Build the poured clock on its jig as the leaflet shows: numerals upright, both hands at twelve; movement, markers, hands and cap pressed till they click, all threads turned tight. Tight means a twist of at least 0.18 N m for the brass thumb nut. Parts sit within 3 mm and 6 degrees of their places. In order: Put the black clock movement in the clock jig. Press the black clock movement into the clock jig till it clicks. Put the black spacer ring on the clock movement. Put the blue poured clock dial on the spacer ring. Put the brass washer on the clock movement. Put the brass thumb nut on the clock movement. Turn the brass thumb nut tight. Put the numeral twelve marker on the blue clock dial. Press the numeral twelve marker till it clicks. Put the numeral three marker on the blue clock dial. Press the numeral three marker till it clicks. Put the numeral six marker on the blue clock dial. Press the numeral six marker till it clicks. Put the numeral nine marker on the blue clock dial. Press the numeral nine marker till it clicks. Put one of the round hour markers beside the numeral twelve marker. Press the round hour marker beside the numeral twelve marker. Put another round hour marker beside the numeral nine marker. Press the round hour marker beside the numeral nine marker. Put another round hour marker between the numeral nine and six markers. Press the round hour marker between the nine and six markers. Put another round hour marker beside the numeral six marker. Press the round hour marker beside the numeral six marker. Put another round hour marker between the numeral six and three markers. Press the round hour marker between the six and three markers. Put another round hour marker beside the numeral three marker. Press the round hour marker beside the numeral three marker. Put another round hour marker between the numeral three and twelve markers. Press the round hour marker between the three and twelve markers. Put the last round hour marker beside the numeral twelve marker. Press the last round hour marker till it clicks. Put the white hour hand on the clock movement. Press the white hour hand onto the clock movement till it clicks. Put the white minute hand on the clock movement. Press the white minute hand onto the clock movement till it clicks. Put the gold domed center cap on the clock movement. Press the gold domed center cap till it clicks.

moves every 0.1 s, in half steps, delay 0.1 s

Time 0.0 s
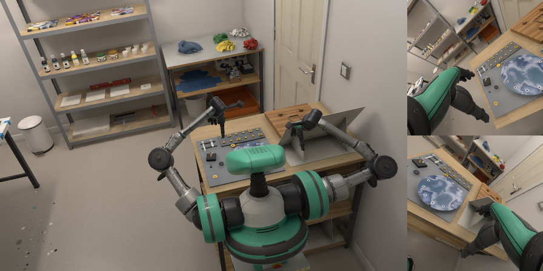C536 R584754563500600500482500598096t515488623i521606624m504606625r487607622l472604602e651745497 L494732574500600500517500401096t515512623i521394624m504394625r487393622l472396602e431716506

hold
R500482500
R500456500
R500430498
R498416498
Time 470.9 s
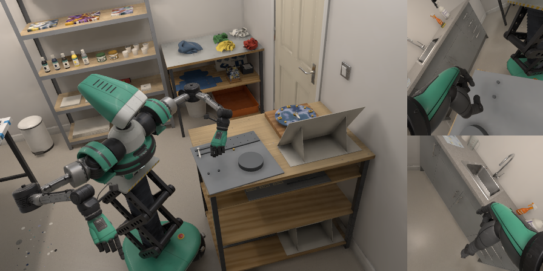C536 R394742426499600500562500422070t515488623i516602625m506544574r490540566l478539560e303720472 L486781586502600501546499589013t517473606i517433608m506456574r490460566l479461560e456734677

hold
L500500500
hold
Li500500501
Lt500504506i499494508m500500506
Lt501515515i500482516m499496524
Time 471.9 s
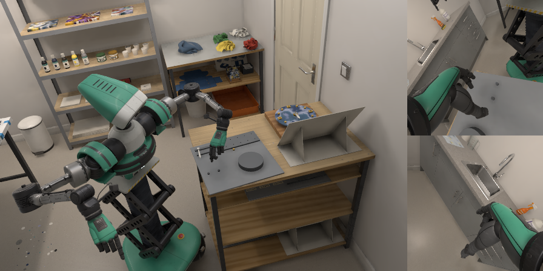C536 R394742426499600500562500422070t515488623i516602625m506544574r490540566l478539560e303720472 L485781586500600500547500588081t518505624i520400625m505418624r490460566l479461560e456734677

Lt498504499m501483500
Lm501491500
hold
hold
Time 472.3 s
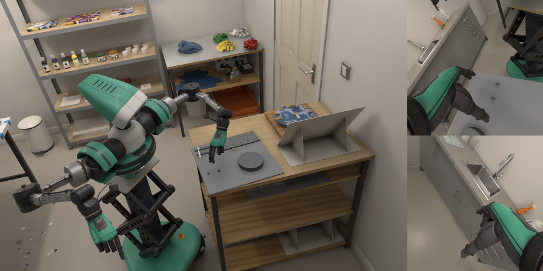C536 R394742426499600500562500422070t515488623i516602625m506544574r490540566l478539560e303720472 L485781586500600500547500588096t515512623i524394624m506394625r490460566l479461560e456734677

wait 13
L501528502t500493501i500505501m500503500
L501556502t500487501i500511501m500508500
L499578503t500485501i500514501m500512500
L499582503t499487500i500512500m500512500
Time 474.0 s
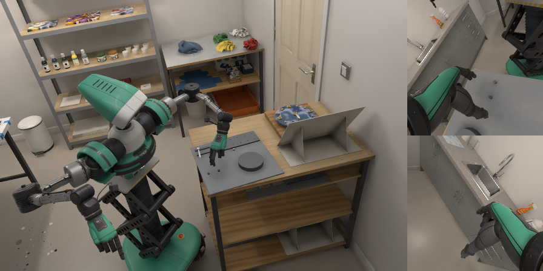C536 R394742426499600500562500422070t515488623i516602625m506544574r490540566l478539560e303720472 L485789586500600500547500589086t516502624i524403626m506399625r490460566l479461560e456735677

L499570503499498498500t499487500i500511500m500512500
L498548501t500486500i500511500m500512500
L498526501t500486500i500511500m500512500
L500508500t500489500i500512500m500512500
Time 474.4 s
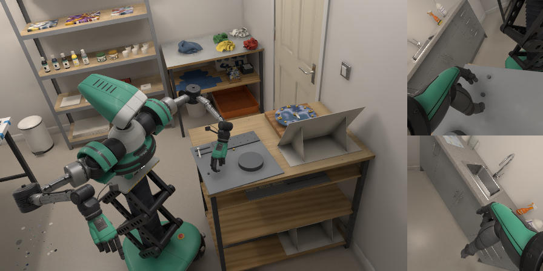C536 R394742426499600500562500422070t515488623i516602625m506544574r490540566l478539560e303720472 L485802586500600500546500589053t515485624i524418626m506416626r490460566l479461560e456737676

Lt500492500i500512500m500512500
Lt500498500i500506500m500507500
Lt500498500i500504500m500506500
Li500503499m500502499
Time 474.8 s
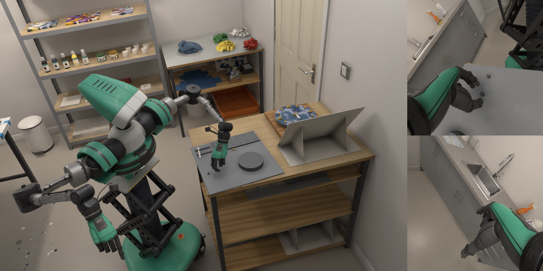C536 R394742426499600500562500422070t515488623i516602625m506544574r490540566l478539560e303720472 L485802586500600500546500589031t515476624i524431626m506430626r490460566l479461560e456737676

Lt501493499i499505499m500503499r500499498l500500498
Lt500499500i500501500m500501500r500499500l501500500
Lt500496499i500501500m500503500r500500499l500500499
Lt500502500i500498500m500500501r500500501l500500501
Li500498500
Lm500499500r500500501
hold
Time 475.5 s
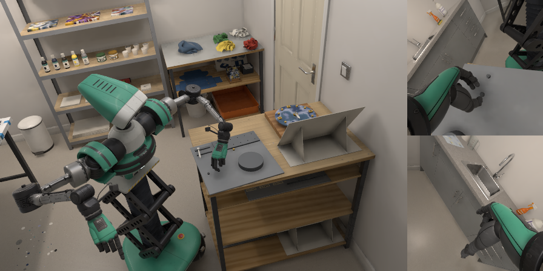C536 R394742426499600500562500422070t515488623i516602625m506544574r490540566l478539560e303720472 L485802586500600500546500589027t515474624i524432625m506432626r490459566l479461560e456737676

hold
L500500500
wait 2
L500512500
L500524500
L500522500
L500510500
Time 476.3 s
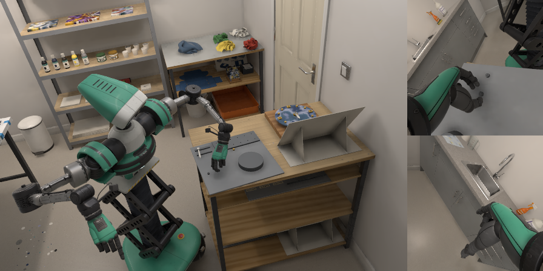C536 R394742426499600500562500422070t515488623i516602625m506544574r490540566l478539560e303720472 L485805586500600500546500589027t515474624i524432625m506431625r490460566l479461560e457738676

hold
hold
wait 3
L500502500
L500506500
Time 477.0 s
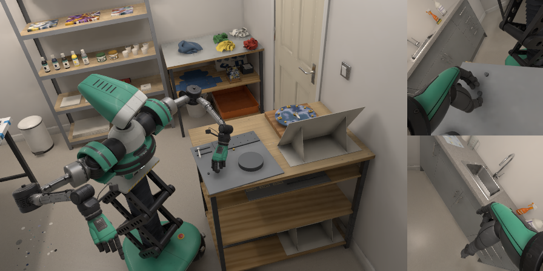C536 R394742426499600500562500422070t515488623i516602625m506544574r490540566l478539560e303720472 L485806586500600500546500589027t515474624i524432625m506431625r490460566l479461560e457739676

L500508500
L500508500
L500508500
L500508500
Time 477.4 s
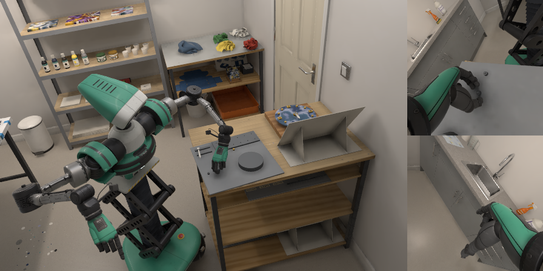C536 R394742426499600500562500422070t515488623i516602625m506544574r490540566l478539560e303720472 L485808586500600500546500589027t515474624i524432625m506431625r490460566l479461560e457739675

L500506500
L500506500
L500500500
hold
hold
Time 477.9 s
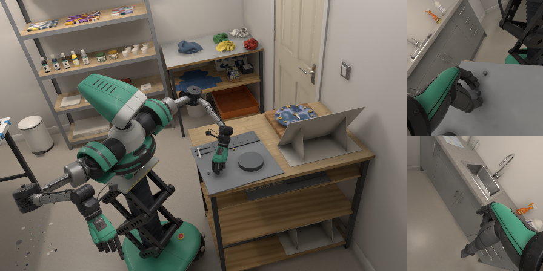C536 R394742426499600500562500422070t515488623i516602625m506544574r490540566l478539560e303720472 L485808586501600500546500589027t515475624i524432625m506432625r490460566l479461560e457739675

L501500502
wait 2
Lt500496500i500503500m500504500
Li500504500
Lt500496500i500504500m500505500
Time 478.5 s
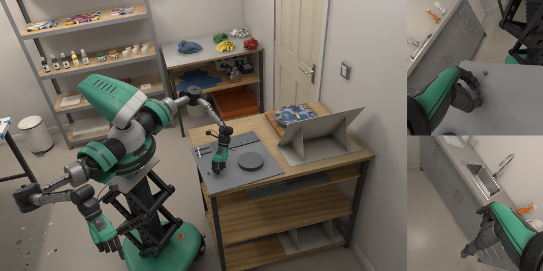C536 R394742426499600500562500422070t515488623i516602625m506544574r490540566l478539560e303720472 L485808586500600500546500589027t515474624i524432625m506432625r490460566l479461560e457739675

Lt500497500i500505500m500505500
Lt500497500i500505500m500505500
Lt500497500i500506500m500505500
Lt499497500i500506499m500505500
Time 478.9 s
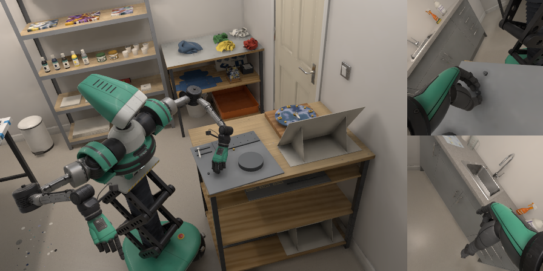C536 R394742426499600500562500422070t515488623i516602625m506544574r490540566l478539560e303720472 L485808586500600500546500589016t516469624i524436626m506439625r490460566l479461560e457739675

Lt499497500i500507499m500505500
Lt500497500i500506500m500505500
Lt500496500i500505500m500505500
Lt500501500i500505500m500500499
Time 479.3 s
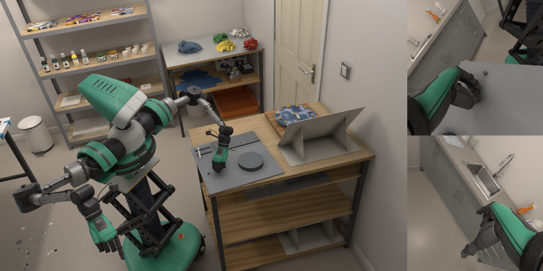C536 R394742426499600500562500422070t515488623i516602625m506544574r490540566l478539560e303720472 L485808586500600500546500589008t515466624i524443625m506444626r490460566l479461560e457739675

Lt500498499i499502499m500502498
Lt501491497i498503498m500505497r500500499l500500498
Lt502484495i498506497m500508497r500500497
Lt502483494i498508497m499509496l501500497
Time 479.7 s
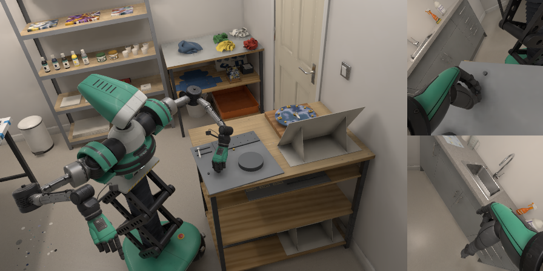C536 R394742426499600500562500422070t515488623i516602625m506544574r490540566l478539560e303720472 L485808586500600500546500589005t515465624i524445625m506445625r490460565l478461559e457739675

Lr500500497
Lr500500497l501499497
Li498508497r500500497
Lr500500497l500500498
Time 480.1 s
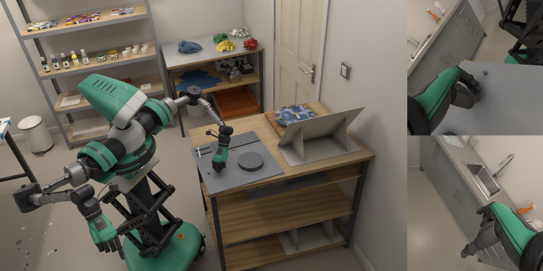C536 R394742426499600500562500422070t515488623i516602625m506544574r490540566l478539560e303720472 L485808586500600500546500589003t515463623i524445625m505446625r490460561l479460555e457739675

L500500500r500500497l500500498
L501500502
L501498504m500507497r500499498l500499498
L501500508500502500500
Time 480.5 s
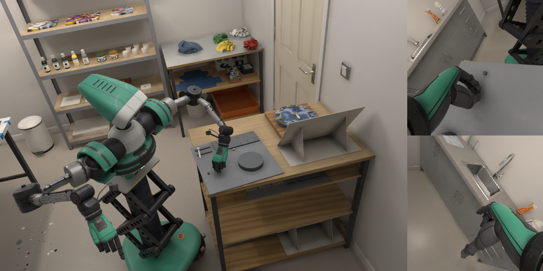C536 R394742426499600500562500422070t515488623i516602625m506544574r490540566l478539560e303720472 L485808586500600500546500589003t515463623i524445625m505446625r490460558l479460553e457739675

L502500512t501486495m500508496
L503502514501502502500t501489496i498510496m500509495r499499499l500499499
L504502518501502502500t500495499m500511494
L504504520500502500500t501495498i498507497m500511494r499499499
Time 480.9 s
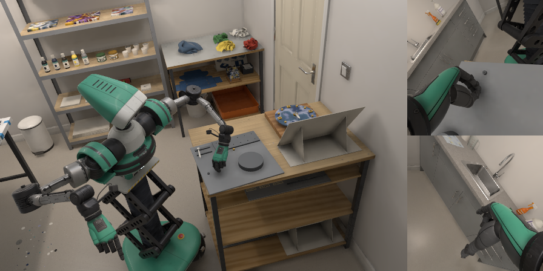C536 R394742425499600500562500422070t515488623i516602625m506544574r490540566l478539560e303720472 L485808587500600499547501588000t516455621i524447625m505443626r490458557l478459551e457739676

L504506520502502499500t501495498m501511495r500499499
L504506520502502499500
L505506521
L506506523502502499500m500513494
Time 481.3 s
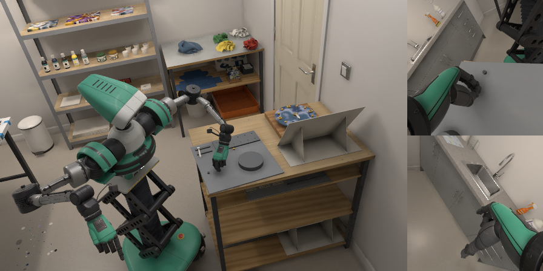C536 R394742425499600500562500422070t515488623i516602625m506544574r490540566l478539560e303720472 L486807589500600499548501588000t516451619i524446625m506440627r490458556l478458551e456738676

L506506523r500499500
L508506523503502501500
L508508523503502501500
L507508521502502499500
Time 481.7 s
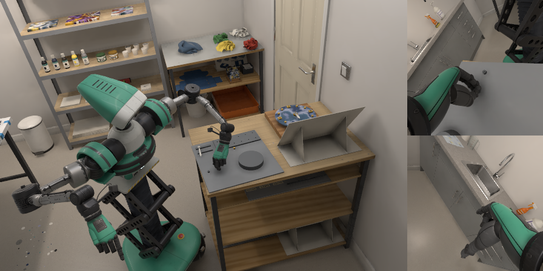C536 R394742425500600500562500422070t515488623i516602625m506544574r490540566l478539560e303720472 L486807592500600499550501587000t516450619i524446625m506440627r490457556l478458551e455737677

L508508523504502499500
L508506523
L508508523502502499500
L508508523502502499500
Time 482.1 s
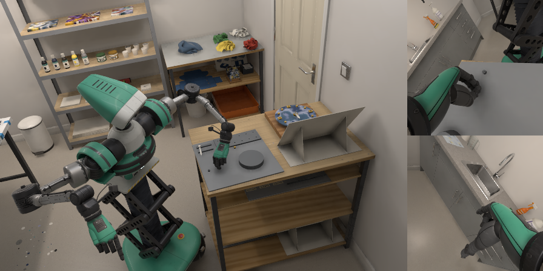C536 R394742425500600500562500422070t515488623i516602625m506544574r490540566l478539560e303720472 L487807594500600499551501586000t515450619i524445625m505440627r490457556l478458551e455736678

L508508525
L508508525502502499500
L508508523
L506506519502502499500
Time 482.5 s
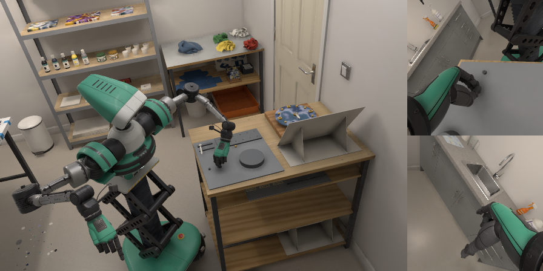C536 R394742425500600500562500422070t515488623i516602625m506544574r490540566l478539560e303720472 L487807596500600498552502585000t515450619i524446625m505440627r490457556l478458551e454735678

L506506519
hold
hold
hold
L502504506
